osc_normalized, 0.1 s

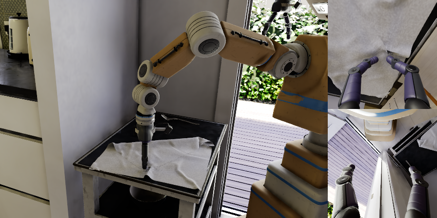R 281 45 1110, 0 0 -100, 0 100 0, 126, tips 0 -74 146, 0 74 147. L 154 680 702, 0 -1 -100, -94 35 0, 18, tips 0 17 146, 0 -17 147. Camera -581 973 1182, 85 -41 -34, -42 -91 5

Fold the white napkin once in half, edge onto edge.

[0.000, 0.000, 0.000, 0.000, 0.000, 0.000, -1.00, 0.000, 0.000, 0.000, 0.000, 0.000, 0.000, -0.002, 0.002, -0.008, 0.000, 0.000, 0.000, 0.71, 0.000, 0.000, 0.000, 0.000, 0.000, 0.000]
